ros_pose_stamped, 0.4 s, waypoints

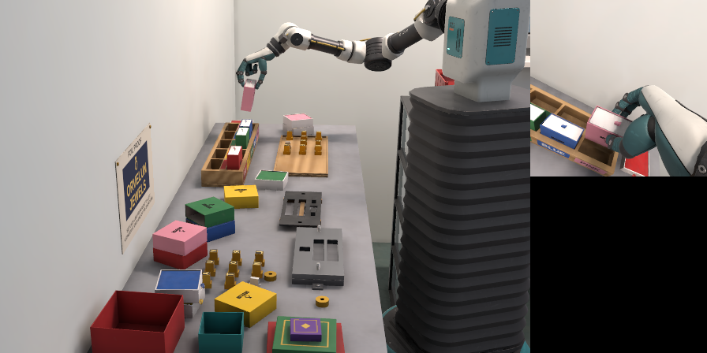R 537 -550 210, 23 16 -96, 93 -33 17, 31, tips 15 24 124, 24 70 125, 6 70 125, -10 43 56, -22 42 51. Base. Camera 1144 1797 738, -25 -91 -34, -96 27 0
pose: {position: {x: 0.5370, y: -0.5499, z: 0.2104}, orientation: {x: 0.804, y: 0.577, z: 0.142, w: 0.001}}
gripper: {position: 0.0311}
thumb: {thumb_x: 0.0152, thumb_y: 0.0239, thumb_z: 0.1242}
index: {index_x: 0.0238, index_y: 0.0699, index_z: 0.1253}
middle: {middle_x: 0.0063, middle_y: 0.0700, middle_z: 0.1250}
ring: {ring_x: -0.0101, ring_y: 0.0433, ring_z: 0.0558}
little: {little_x: -0.0219, little_y: 0.0419, little_z: 0.0505}
base: {forward: 0.0000, left: 0.0000, turn_left: 0.000}

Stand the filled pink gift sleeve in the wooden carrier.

pose: {position: {x: 0.5349, y: -0.5520, z: 0.1893}, orientation: {x: 0.802, y: 0.579, z: 0.146, w: 0.000}}
gripper: {position: 0.0161}
thumb: {thumb_x: 0.0163, thumb_y: 0.0379, thumb_z: 0.1211}
index: {index_x: 0.0226, index_y: 0.0637, index_z: 0.1232}
middle: {middle_x: 0.0059, middle_y: 0.0644, middle_z: 0.1233}
ring: {ring_x: -0.0102, ring_y: 0.0436, ring_z: 0.0556}
little: {little_x: -0.0215, little_y: 0.0419, little_z: 0.0505}
base: {forward: 0.0000, left: 0.0000, turn_left: -0.001}
